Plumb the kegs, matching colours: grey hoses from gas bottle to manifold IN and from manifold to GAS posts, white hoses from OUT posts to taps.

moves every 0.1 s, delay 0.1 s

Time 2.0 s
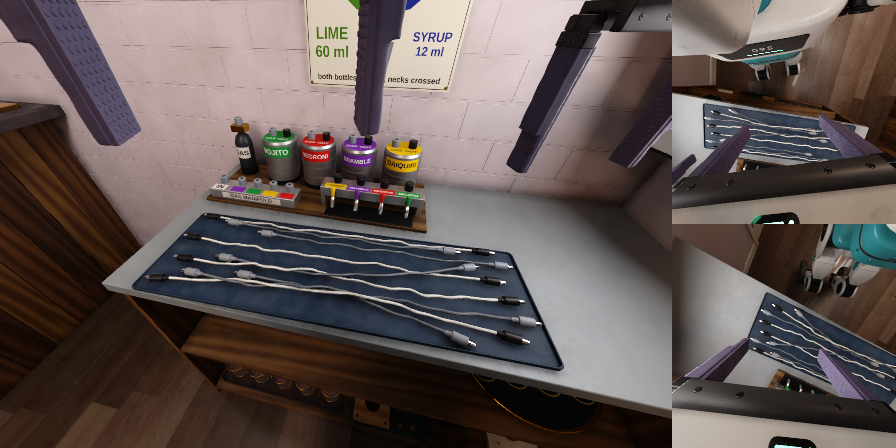C540 R572536317500600500400500490128e612490258 L487514285500600500400500490128e425471250

hold
B500500502
B500500506
B500500511
B499500517
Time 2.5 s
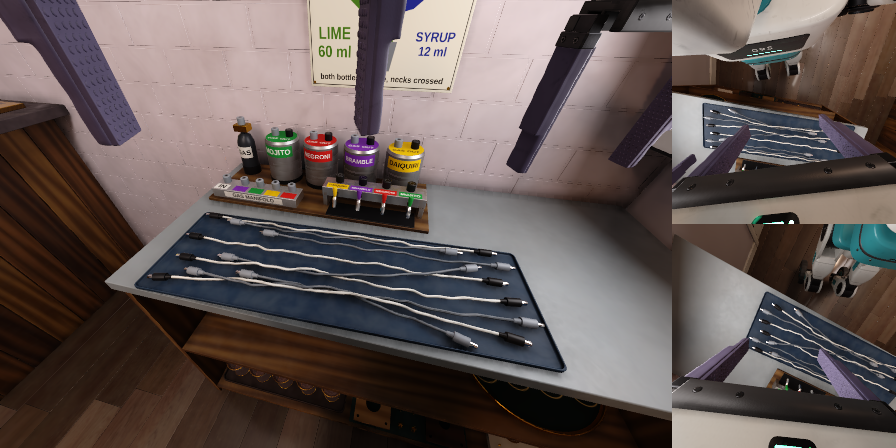C540 R572536317500600500400500490128e612490257 L487514285500600500400500490128e426471251

B499500523
B499500528
R499500501 B499500533
B499500539
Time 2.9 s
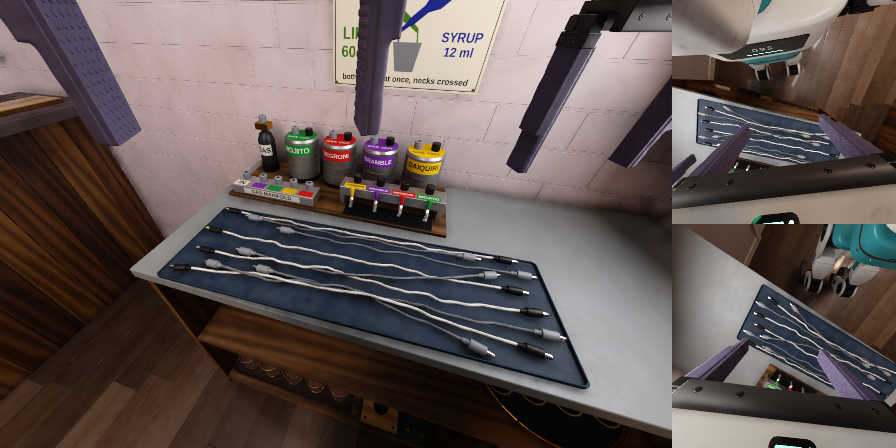C540 R572536317500600500400500490128e613490256 L487514285500600500400500490128e426471251

L499500500 B499500544
B499500549
B499500553
B498500557
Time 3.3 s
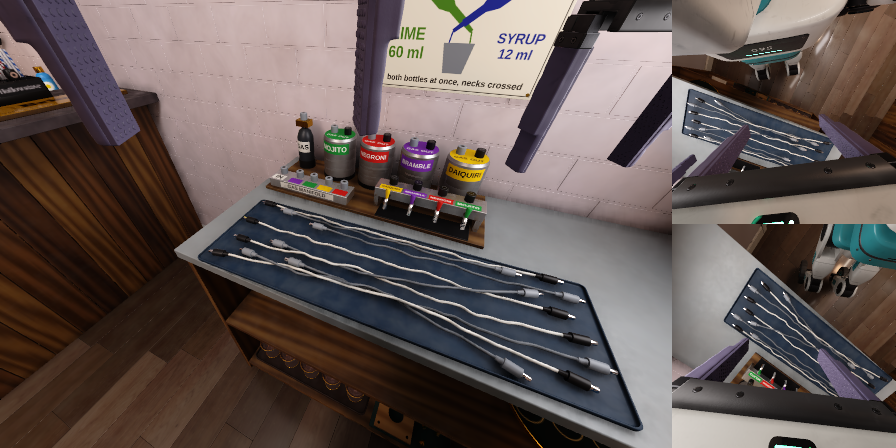C540 R571536317500600500400500490128e613490256 L487514285500600500400500490128e426471252

B498500562
B498500566
R499500500 B498500569
B498500572
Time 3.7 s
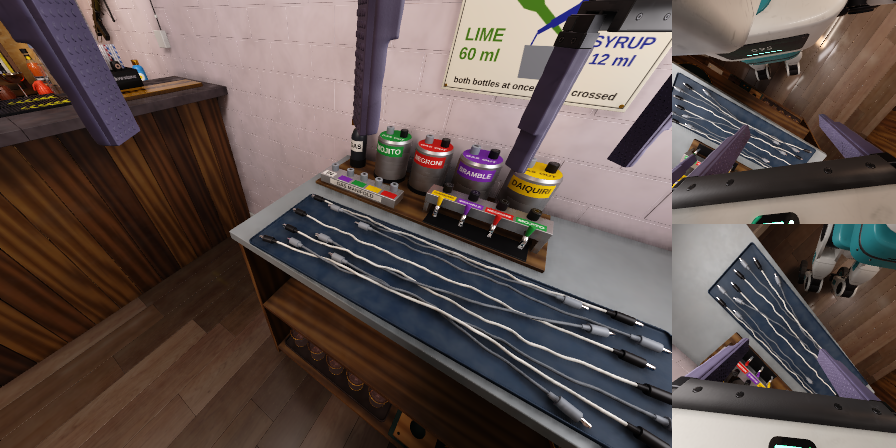C540 R571536317500600500400500490128e612489258 L487514285500600500400500490128e425471250

B498499575
B498499577
B498500579
B498500581
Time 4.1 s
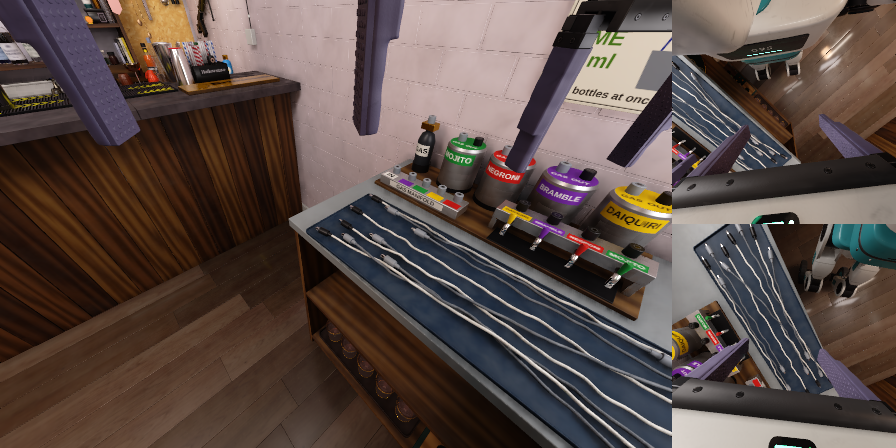C540 R571536317500600500400500490128e612489258 L487514285500600500400500490128e425471250

B498500583
B498500584
R500500500 B498500585
L499500499 B498500585
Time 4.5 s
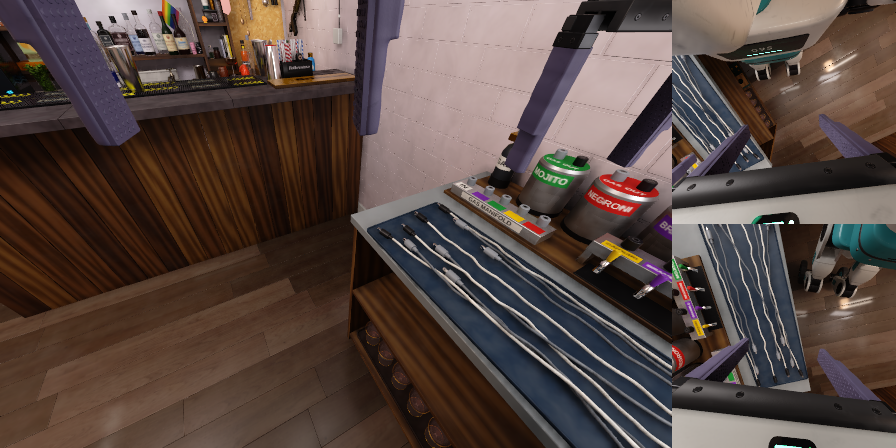C540 R571536317500600500400500490128e613489254 L487514285500600500400500490128e427471253

B498500584
B497500584
B497500583
B498500582
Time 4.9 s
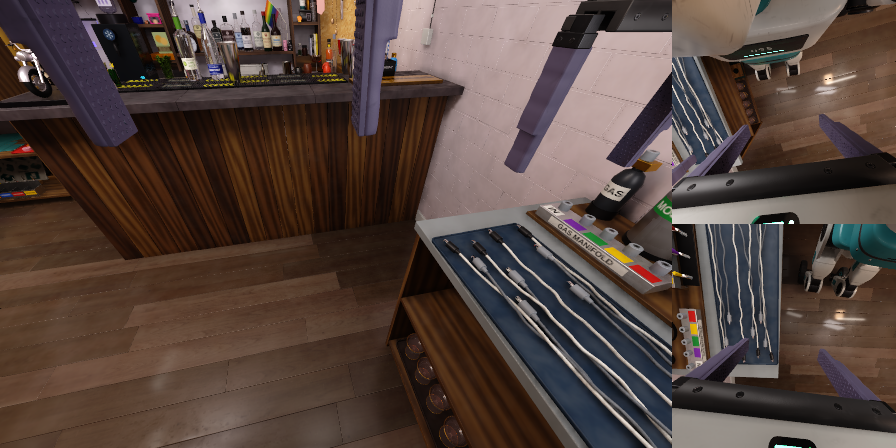C540 R571536317500600500400500490128e613489255 L487514285500600500400500490128e426471253

B498499580
B498499578
L501500500 B498500576
B498500573
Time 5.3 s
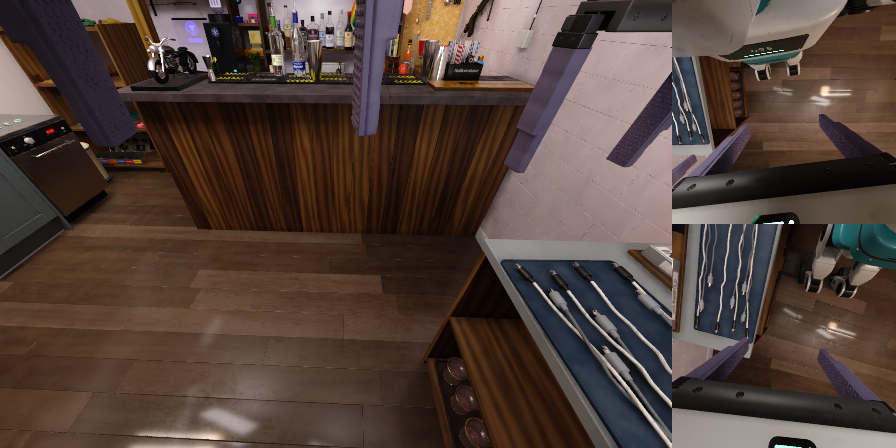C540 R571536317500600500400500490128e612489258 L487514285500600500400500490128e425471250

B498500570
B498500567
B498500563
B499500559
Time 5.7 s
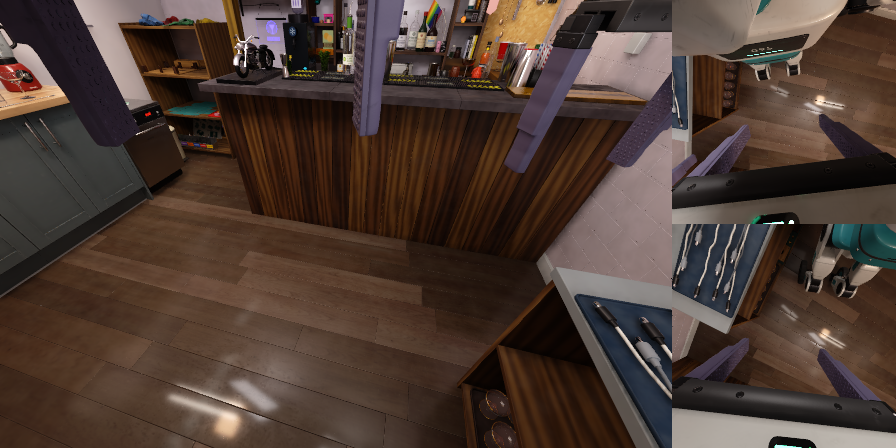C540 R571536317500600500400500490128e613489255 L487514285500600500400500490128e426471252

B499500555
R501500500 B499500550
B498500545
B499500541
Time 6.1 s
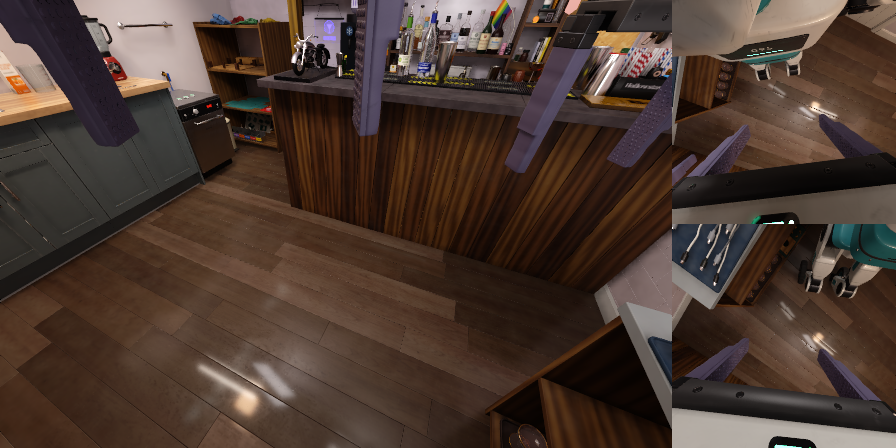C540 R571536317500600500400500490128e613489256 L487514285500600500400500490128e426471251

B499500536
B499500530
B499500524
R501500499 B500500519
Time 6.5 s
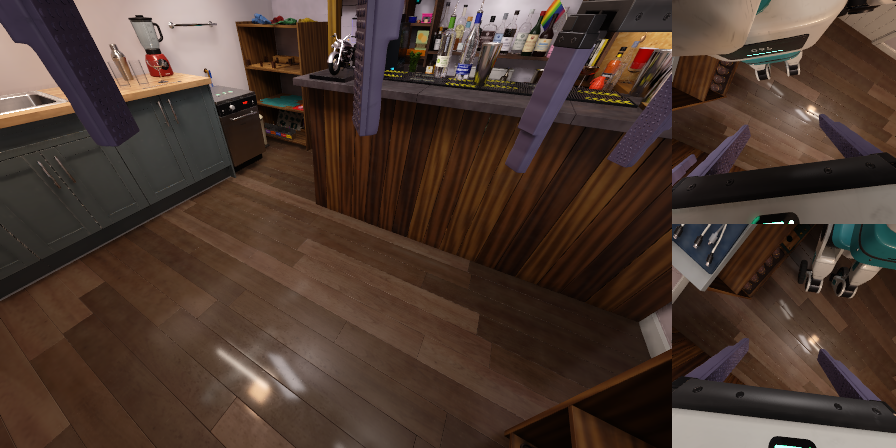C540 R571536317500600500400500490128e612489258 L487514285500600500400500490128e425471250

L501500500 B500500514
R501500500 B500500508
B502500503
B512500500
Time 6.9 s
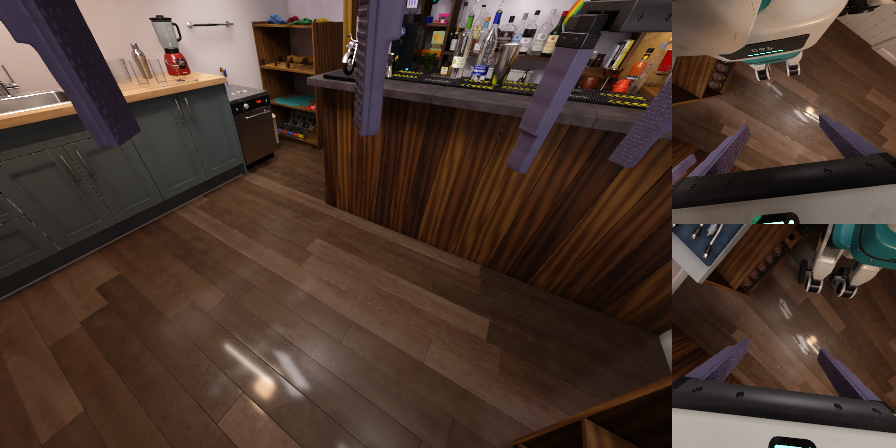C540 R572536317500600500400500490128e612490258 L487514285500600500400500490128e425471250

L500500501 B527500500
B542500500
B549500500
B549500500
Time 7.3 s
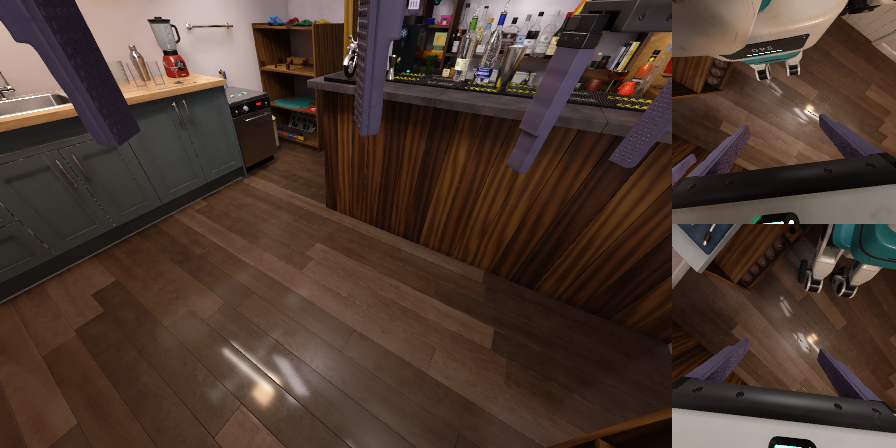C540 R572536317500600500400500490128e613490255 L487514285500600500400500490128e426471247

B540500500
B525500500
B509500499
B500500497
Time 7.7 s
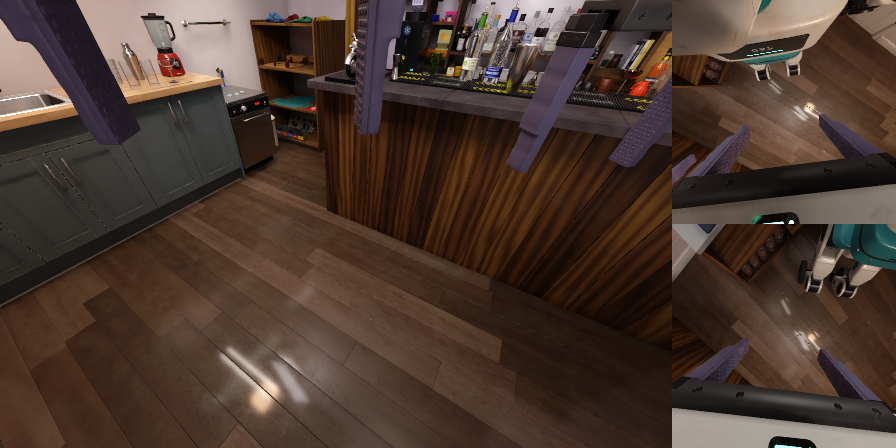C540 R572536317500600499400500490128e612489256 L487514285500600499400500490128e426471249

B500500492
B503500487
B505500482
B507500477
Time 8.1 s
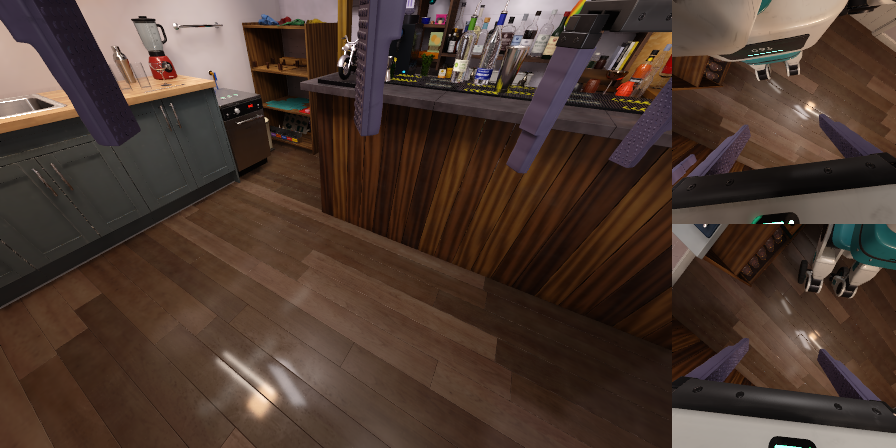C540 R572536317500600500400500490128e612490258 L487514285500600500400500490128e425471249

B509500472
B510499468
B511499463
R501500499 L501500500 B513500459
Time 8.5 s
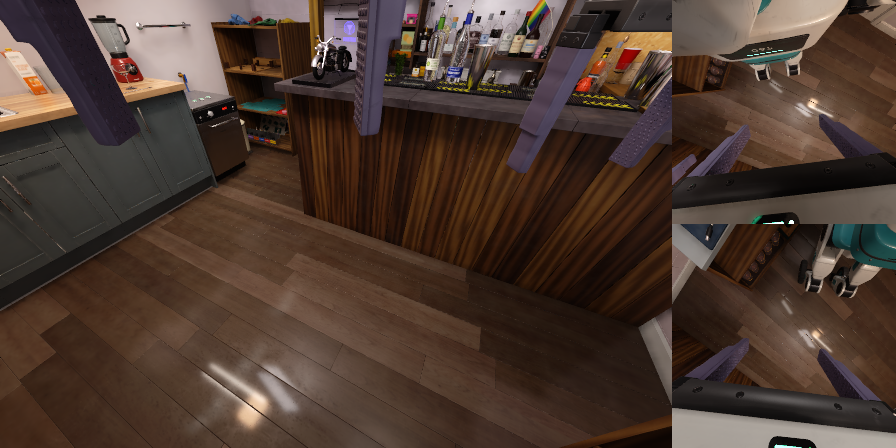C540 R572536317500600500400500490128e612490258 L487514285500600500400500490128e425471250

R501500499 L501500500 B514500454
B515499450
B516499446
B517499443
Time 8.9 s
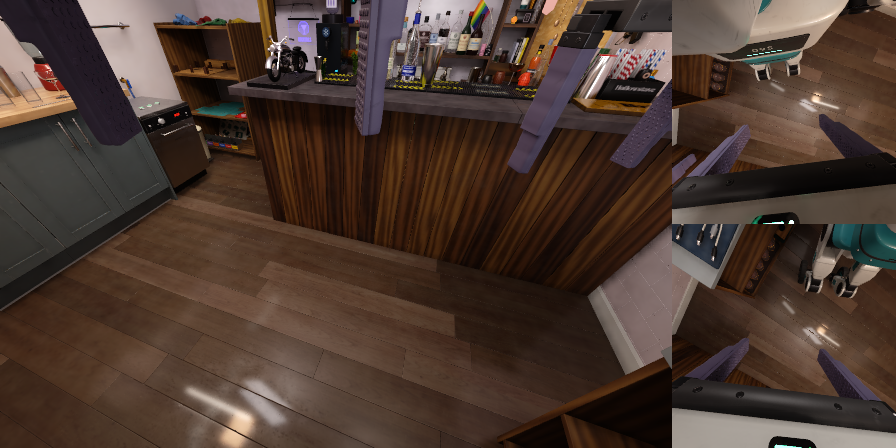C540 R572536317500600500400500490128e612490259 L487514285500600500400500490128e425471248

B518499439
B519499436
R501500500 B520499432
B521499429
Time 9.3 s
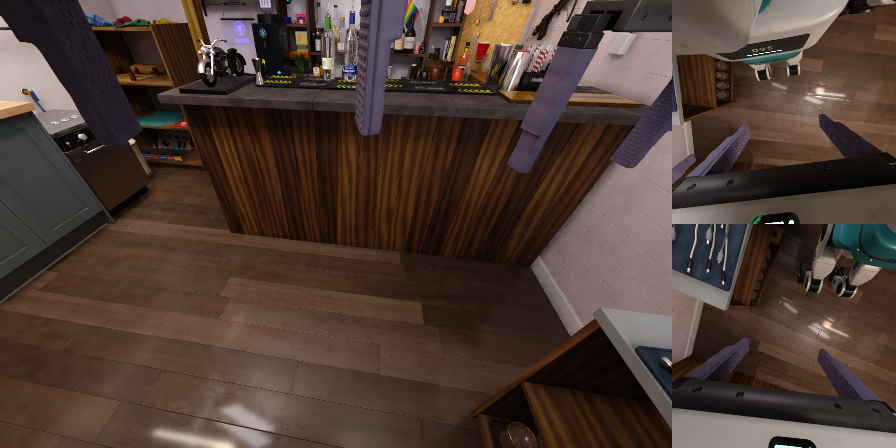C540 R572536317500600500400500490128e613490257 L487514285500600500400500490128e426471250

B522498427
B523498425
L501500500 B523498422
B523498420
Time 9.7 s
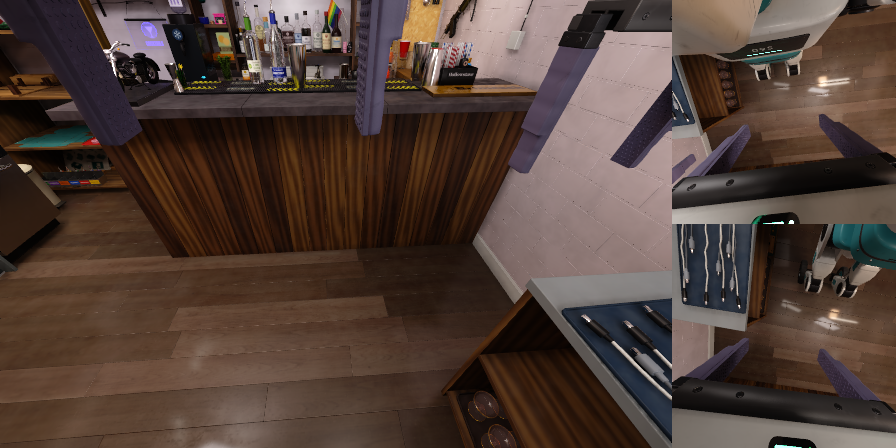C540 R572536317500600500400500490128e611490259 L487514285500600500400500490128e425471247

B524498418
B525499417
B525499416
B525498415
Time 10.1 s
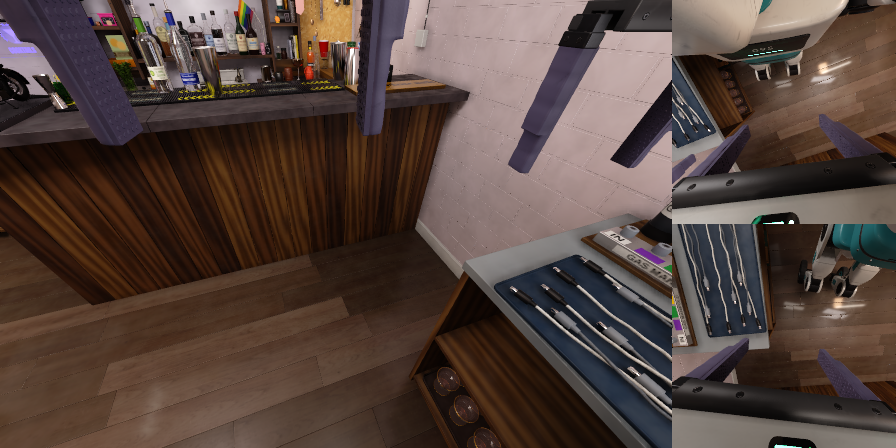C540 R572536317500600500400500490128e611490259 L488514285500600500400500490128e425471246

B525497415
B525498415
B525498415
B525498415
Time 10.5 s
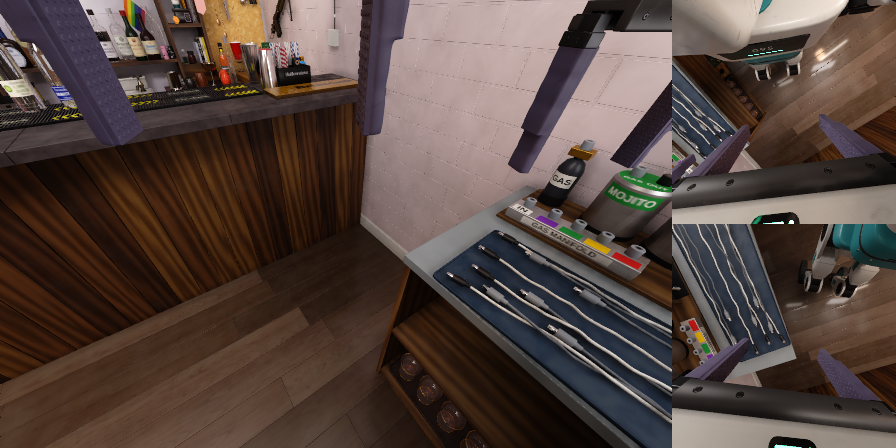C540 R572536317500600500400500490128e611490260 L488514285500600500400500490128e425471246

B525498415
B525498416
B525498418
B524498419
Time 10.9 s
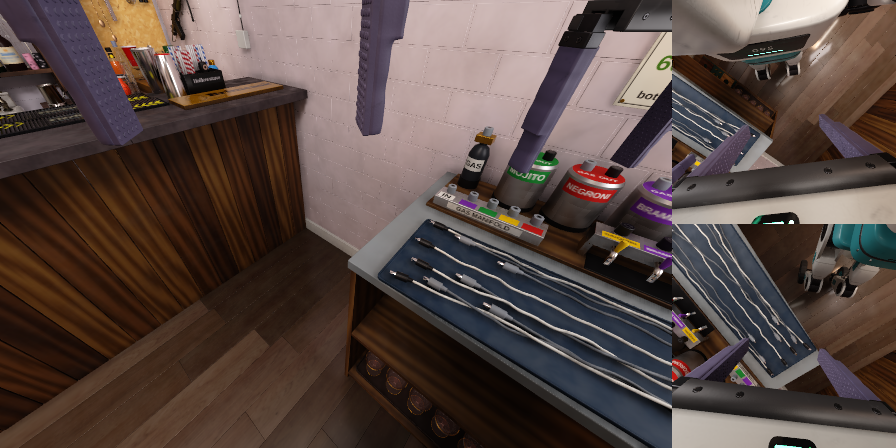C540 R572536317500600500400500490128e611490259 L488514285500600500400500490128e425471247

B523499421
B523499423
B522498425
B521498428
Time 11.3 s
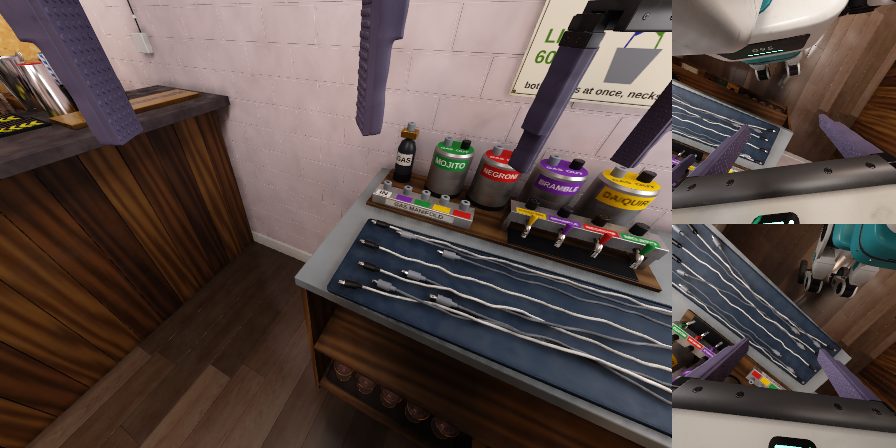C540 R572536317500600500400500490128e613490257 L488514285500600500400500490128e426471250

B520499431
B520499434
B519499437
B518499440
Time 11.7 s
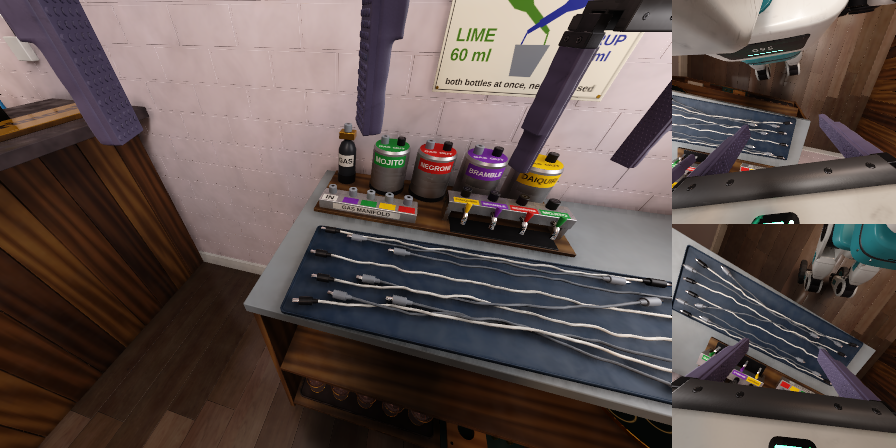C540 R572536317500600500400500490128e612490259 L488514285500600500400500490128e425471247

B517499444
B515499448
B514500452
B513500456
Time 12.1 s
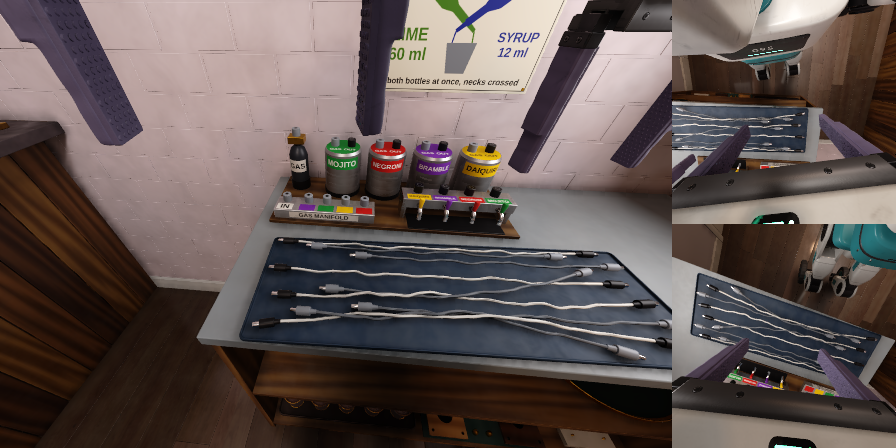C540 R572536317500600500400500490128e612490259 L488514285500600500400500490128e425471248

R499500500 L499500500 B512500461
B510499466
B509499470
B508500474
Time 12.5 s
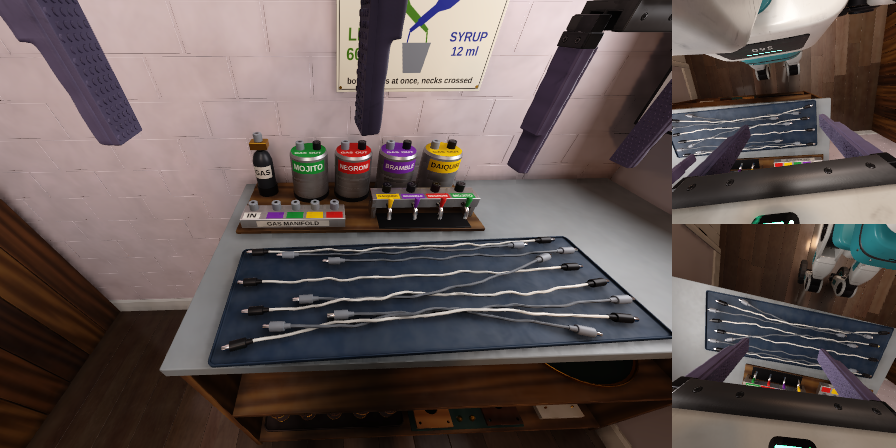C540 R572536317500600500400500490128e613490257 L487514285500600500400500490128e426471250

B506500479
B504500484
R499500500 B503500489
B502500494
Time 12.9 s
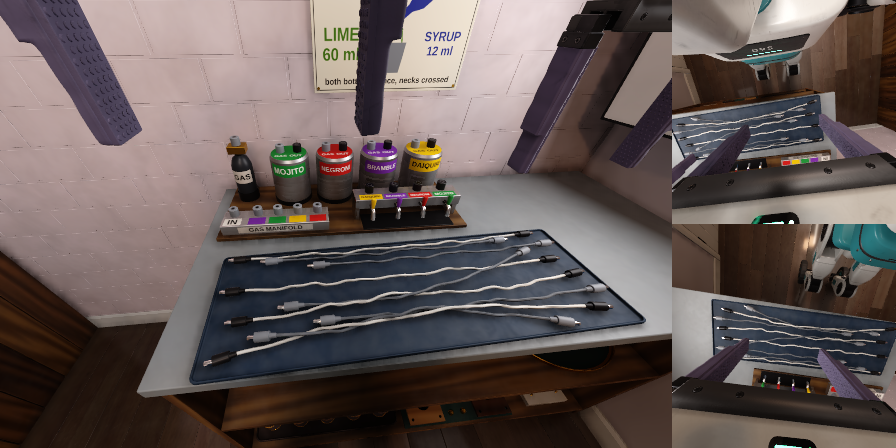C540 R572536317500600500400500490128e612490258 L487514285500600500400500490128e425471250

L499500500
hold
hold
hold
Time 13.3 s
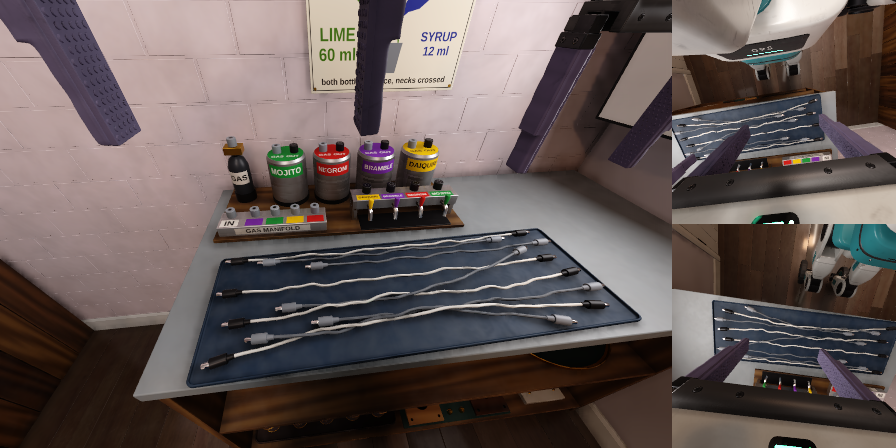C540 R571536317500600500400500490128e612490258 L487514285500600500400500490128e425471250

hold
B502500497
B507500487
B512500477
R501501501 B512500477
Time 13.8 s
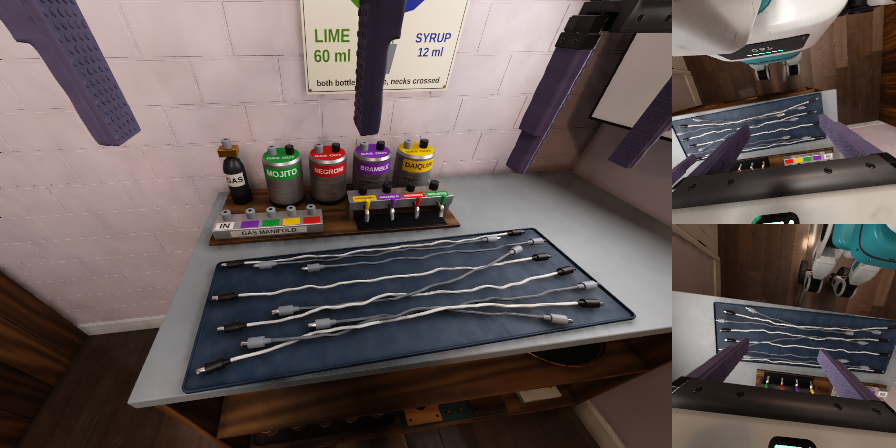C540 R572536317500600500400500490128e612490258 L487514285500600500400500490128e425471250

hold
R499499499
hold
hold
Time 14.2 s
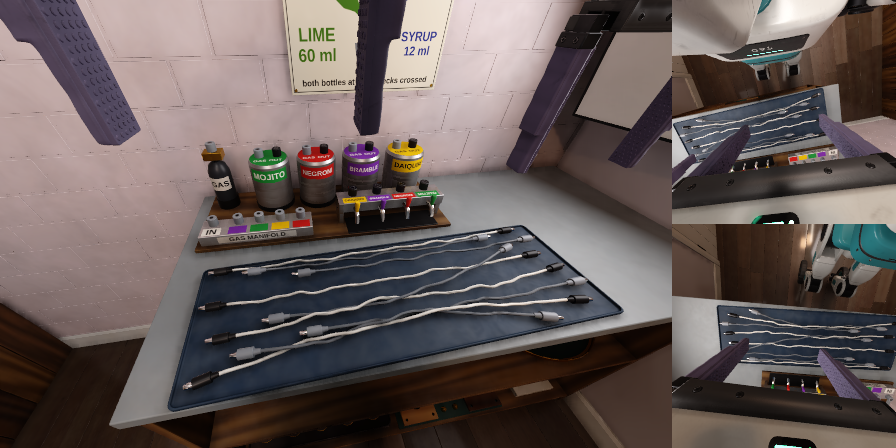C540 R571536317500600500400500490128e612490258 L487514285500600500400500490128e426471251

hold
hold
hold
hold
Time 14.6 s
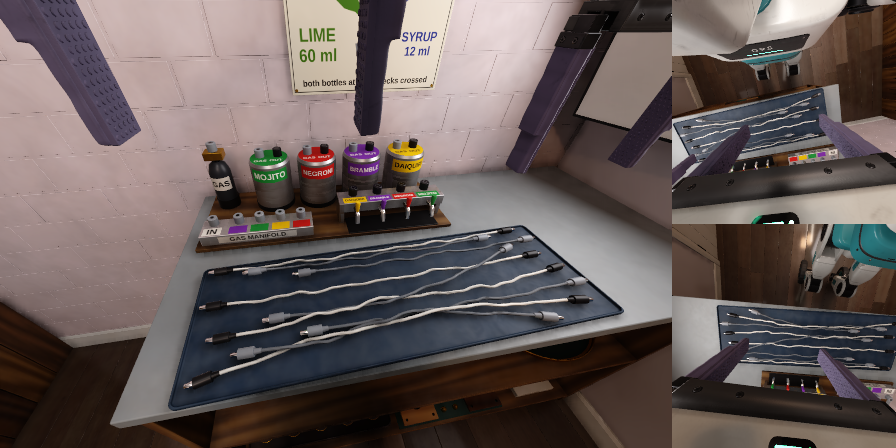C540 R571536317500600500400500490128e612490258 L487514285500600500400500490128e425471250

R500500501501501501500
R500499503502503503500
R500498506503505506500e504501494
R499497509504507509500e507502490
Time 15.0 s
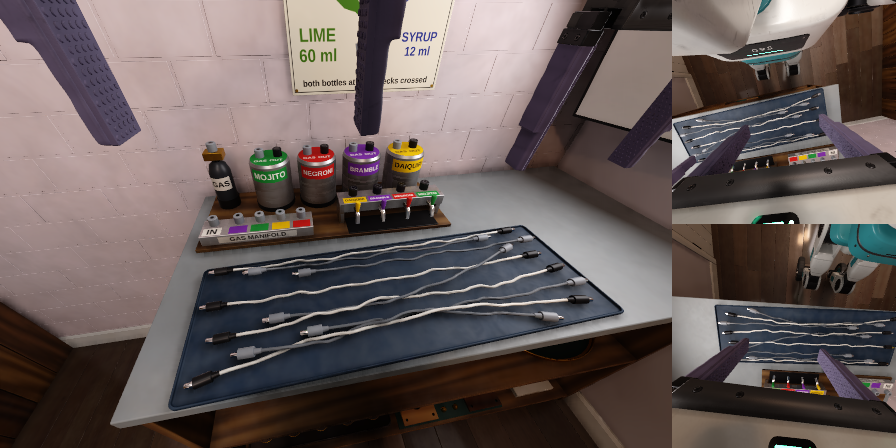C540 R571536318497600502400497493128e613490257 L487514285500600500400500490128e425471250

R499496512506510512500e510504487
R500493516508513515500e513507485
R501489520509515518500e515509482
R503485524510517522500e516511480
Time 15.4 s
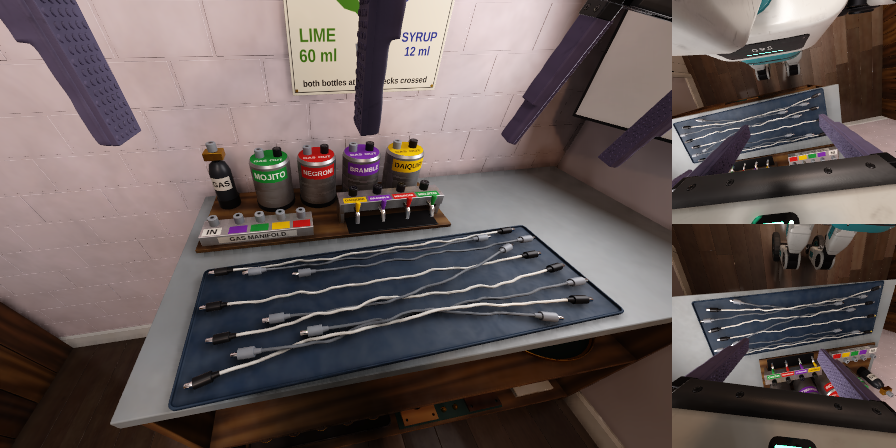C540 R571532325475595517404473511128e619493250 L487514285500600500400500490128e425471250

R505481527511519525500e517515479
R509476530511521528500e518518479
R514470534512523531500e519522479
R520465536512524534500e519525480
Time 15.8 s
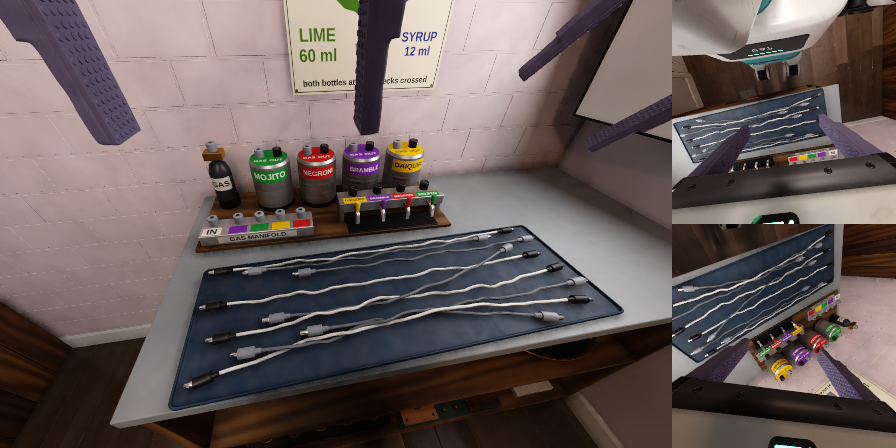C540 R575522339448573544432434530128e626500241 L487514285500600500400500490128e425471250

R528462537511524537500e518530483
R537461538510525540500e516532486
R545462537509525542500e515535489
R553465536509524544500e513537493
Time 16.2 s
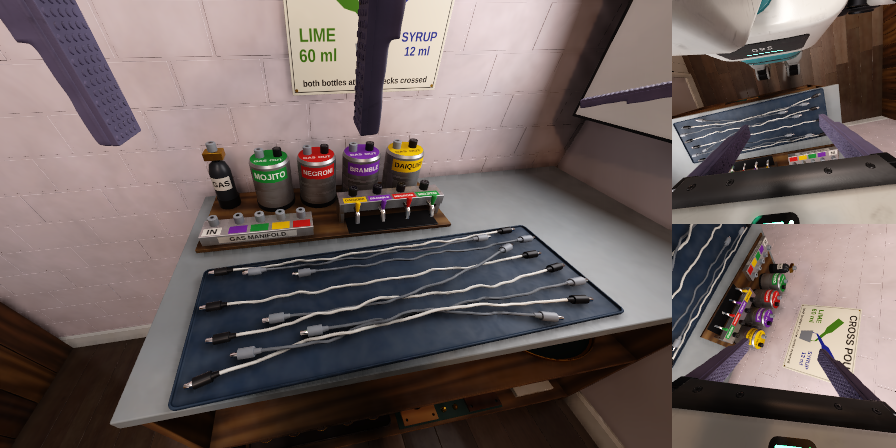C540 R588507353439535571485407533128e632510236 L487514285500600500400500490128e425471250

R559472536508523546500e511539500
R563481535505522547500e508538505
R563492535503520547500
R560504535502519546500
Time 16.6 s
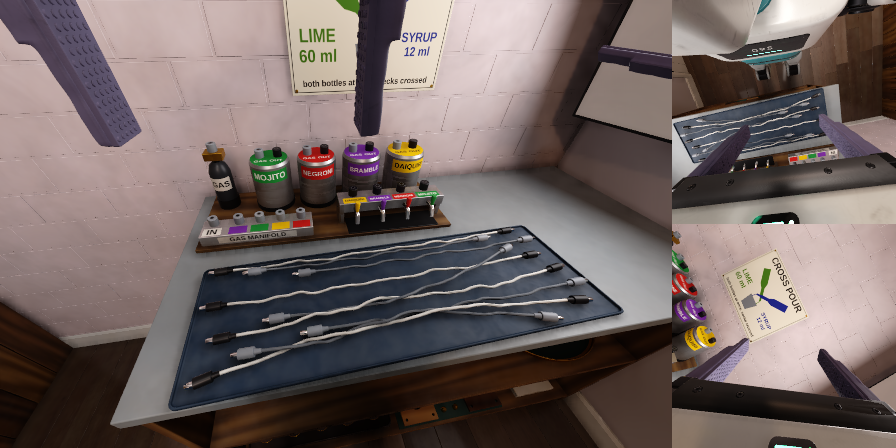C540 R618497370463485592566426514128e637531237 L487514285500600500400500490128e425471250

R554516535501518545500
R545526535499516543500
R533534535497514540500
R521537534495513537500e492517530
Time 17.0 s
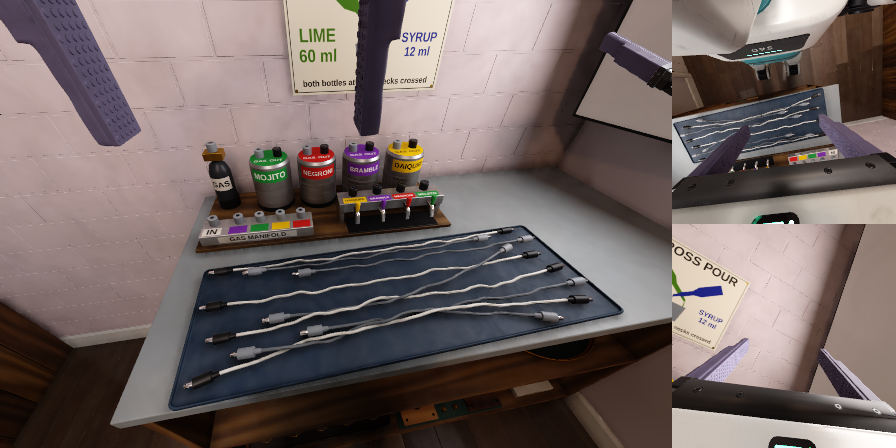C540 R636505383496473596597476497128e636541244 L487514285500600500400500490128e425471250

R510541533494513534500e490510530
R500540529494512531500e488507532
R492539525493511527500e487504531
R487535521492510523500e487499528
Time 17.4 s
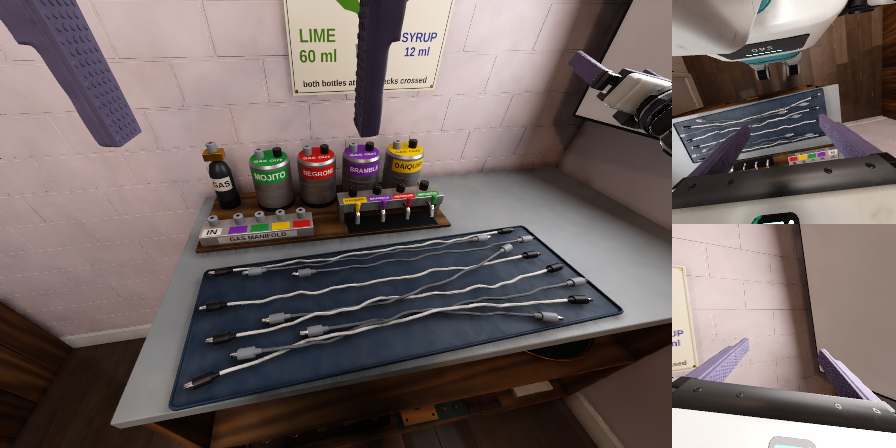C540 R639525398527490596593529477128e631548261 L487514285500600500400500490128e425471250

R483530516492509519500e487494527
R482526512493509516500e487493524
R482521508494509513500e487492522
R483517505494508510500e488491519
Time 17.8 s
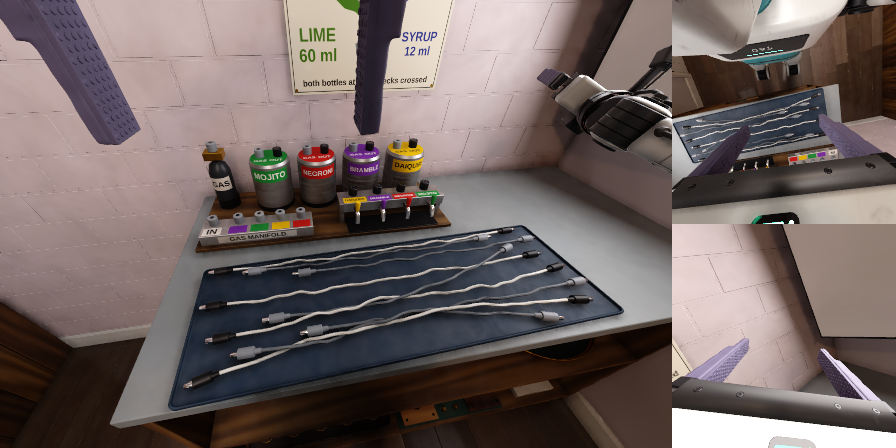C540 R632535404539506592580547463128e626545269 L487514285500600500400500490128e425471250

R485512502495507508500e489490517
R487509500496506506500e491491513
R489506500496505505500e491493512
R492504499497504503500e494494508
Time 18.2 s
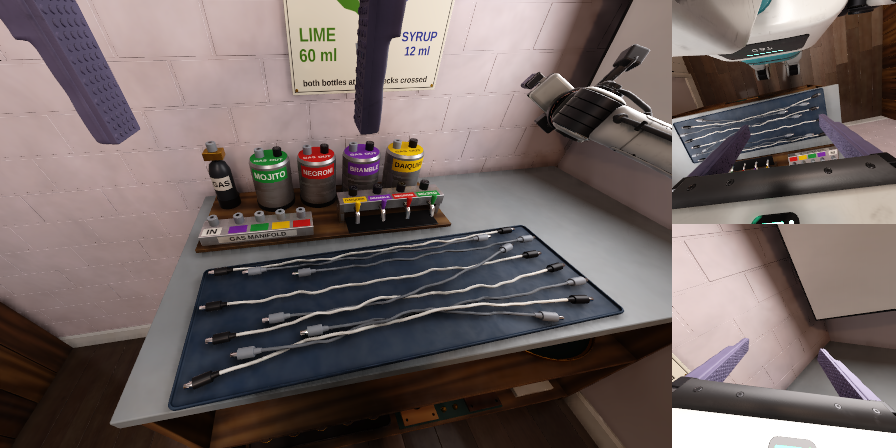C540 R626540404547517587570552452128e622541276 L487514285500600500400500490128e426471250

R495502499498503502500
hold
R499500500
hold
